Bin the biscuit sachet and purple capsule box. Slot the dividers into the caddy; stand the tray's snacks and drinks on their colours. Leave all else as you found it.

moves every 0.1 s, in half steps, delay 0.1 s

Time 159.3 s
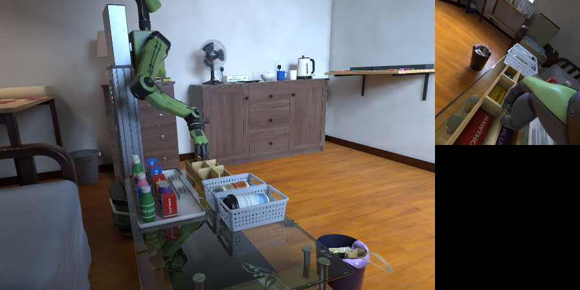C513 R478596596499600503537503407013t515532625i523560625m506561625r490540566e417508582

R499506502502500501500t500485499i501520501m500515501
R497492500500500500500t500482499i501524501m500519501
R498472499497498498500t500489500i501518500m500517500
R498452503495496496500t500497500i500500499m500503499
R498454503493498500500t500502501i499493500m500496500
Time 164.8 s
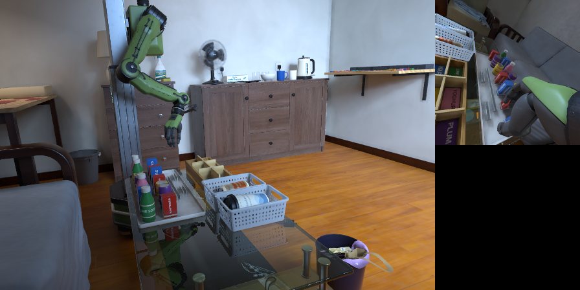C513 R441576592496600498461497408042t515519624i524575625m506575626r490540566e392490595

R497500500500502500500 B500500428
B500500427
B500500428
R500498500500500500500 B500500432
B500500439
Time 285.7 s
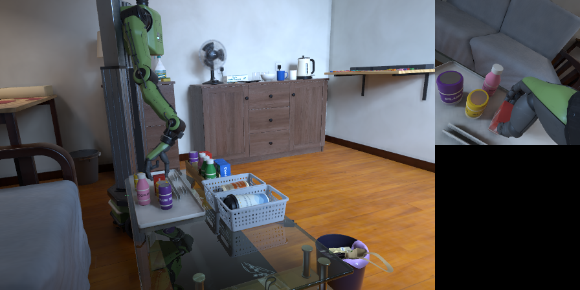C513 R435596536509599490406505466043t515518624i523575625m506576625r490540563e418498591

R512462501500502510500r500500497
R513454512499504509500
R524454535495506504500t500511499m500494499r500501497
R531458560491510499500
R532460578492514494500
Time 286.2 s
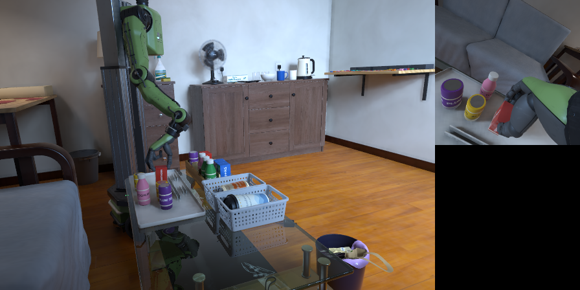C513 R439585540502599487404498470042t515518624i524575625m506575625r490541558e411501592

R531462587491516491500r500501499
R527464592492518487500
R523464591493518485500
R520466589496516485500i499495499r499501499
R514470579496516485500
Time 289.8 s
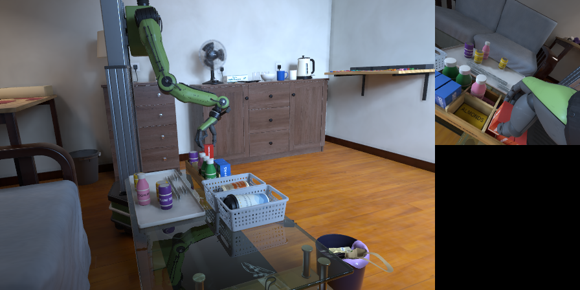C513 R484585601507599488406502465042t515517625i523575625m506575625r489543556e440506620

R500546497504500498500
R498532499
R500520500501500498500
R500510500t500512498
hold
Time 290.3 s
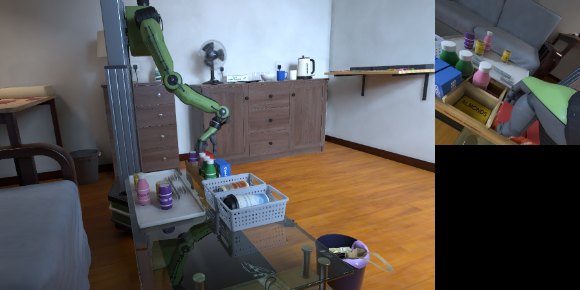C513 R484594600508599490406504466042t515518625i523575625m506575625r489543556e445505622

hold
hold
R500500500t500509498i500496499m500496499
R500502500500500500500t500503500i500499500m500499500
R500500500t500499500i500501500m500501500
R500494500t500498500i500502500m500502500
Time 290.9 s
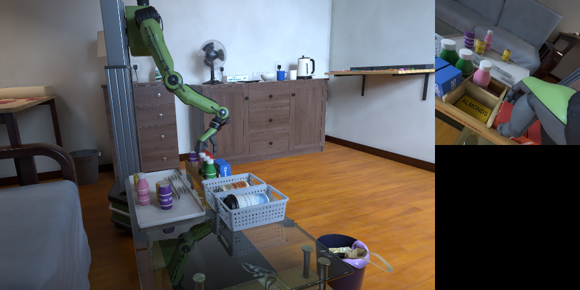C513 R484595600508599491406505466044t514516624i523576625m506576626r489543556e445505622

R500484500499500502500t500497500i500503500m500503500
R500472500498500503500t500496500i500504500m500504500
R500456500497496500500t500495500i500506500m500506500r500498504
R501444496498490499500r501497506
R501448486501482498500t501498500r501498507
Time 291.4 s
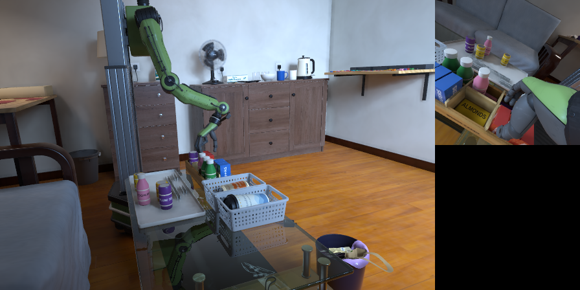C513 R484587600508599489407503464055t514511624i523582625m506582626r489541558e441506621

R501460478506472499500r500500506
R502476477507466500500
R503488475508466499500
R503496475508466499500r500500501
R502498477507464500500
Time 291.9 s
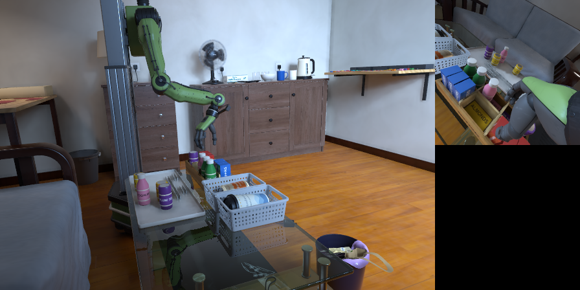C513 R485579594511599499423508437058t515510624i523583625m506583626r490541565e430506612

R501496478507464500500
R501496481506464499500
R503496482506464499500
R503498482504464501500
R503498482503464500500
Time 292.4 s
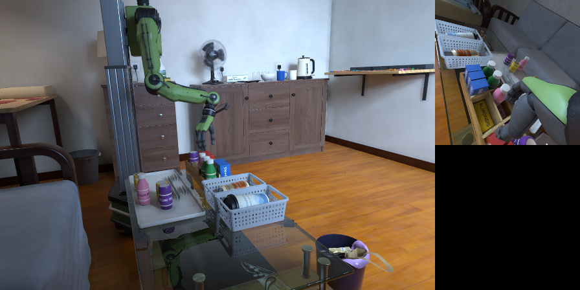C513 R485579589509599508449511415058t515510624i523583625m506583626r490540565e423505606

R502496484503464500500
R501496488502464501500
R504496488502464501500
R501496488502464501500
R501496491500464500500
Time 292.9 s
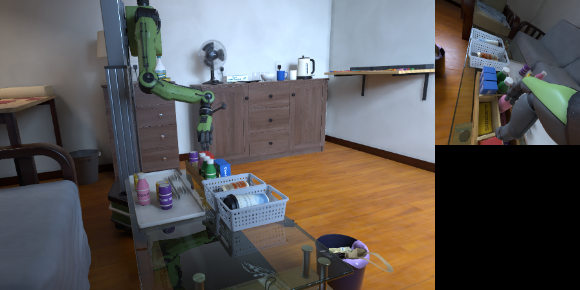C513 R486578586505599512481513403058t515510624i523583625m506583626r490540566e417502601

R501496491500464500500
R503496492499464502500
R500496493499464502500
R502496494497464500500
R502496494497464500500
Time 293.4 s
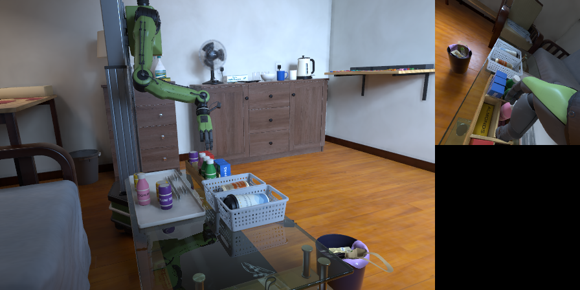C513 R486577583500599512515512402058t515510624i523583625m506583626r490540566e412500596

R501498496497464500500
R500498497497464500500
R500496497496466502500
R501496498496466502500
R500496500496464499500
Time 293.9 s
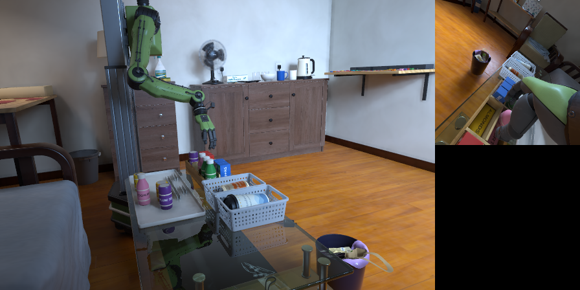C513 R486576582494600508546510412058t515510624i523583625m506583626r490540566e408497592

R500496500496464499500
R498496499494464501500
R499498502494464501500
R498498503494464501500
R499496502493466500500
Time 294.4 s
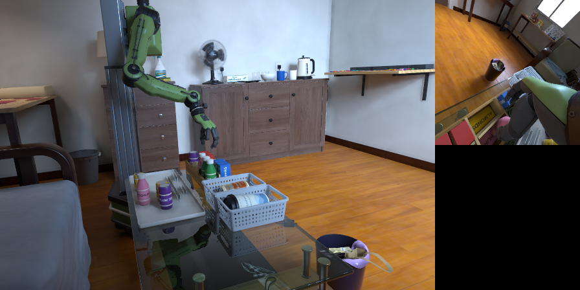C513 R485575582493600501571506430058t515510624i523583625m506583626r490540566e405494589

R499496502493470500500
R498498503496478499500
R498498503498486499500
R497500500498492499500
R500500500
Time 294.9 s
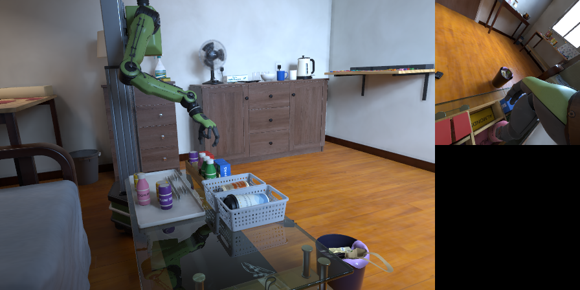C513 R485574582493600495585503448058t515510624i523583625m506583626r490540566e402491586

hold
hold
hold
B500500493
B500500482
R498500499 B500500467
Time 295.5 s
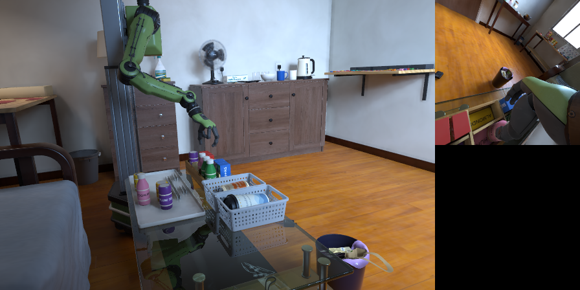C513 R483574580493600495584503446058t515510624i523583625m506583626r490540566e400491586

B500500455
B500500445
R498500499500502500500 B500500437
B500500431
B500500427
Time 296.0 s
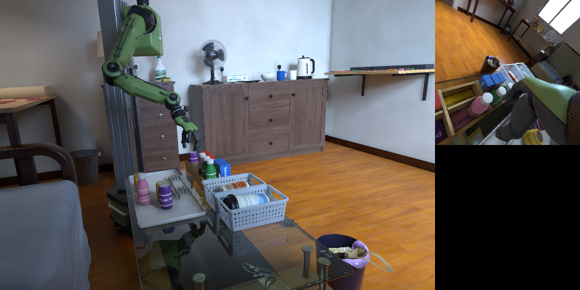C513 R459574563492600497570503429058t515510624i523583625m506583626r490540566e379491586

B500500425
B500500425
B500500429
B500500436
B500500444
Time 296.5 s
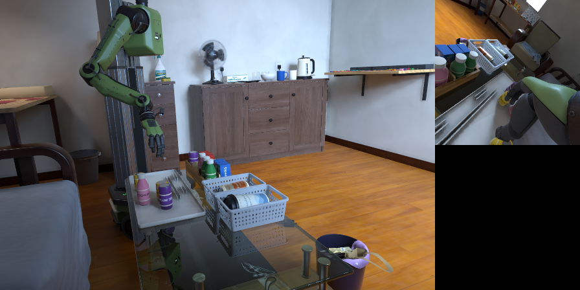C513 R428574549492600499550503414058t515510624i523583625m506583626r490540566e359491591

B500500453
B500500464
B500500477
R502498501 B500500490
R504498501
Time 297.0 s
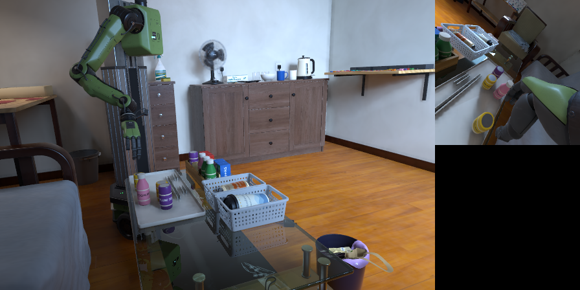C513 R410574545492600500537503407058t515510624i523583625m506583626r490540566e345491597

R503500500
R500500500500498500500
hold
R500500500
hold
hold
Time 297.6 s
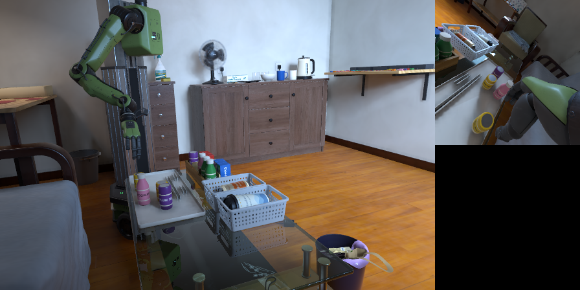C513 R410574545492600500538503408058t515510624i523583625m506583626r490540566e345491598

hold
R502512501
R505526504502500501500
R509544504504500501500
R511560505506500499500
R506566502506500499500
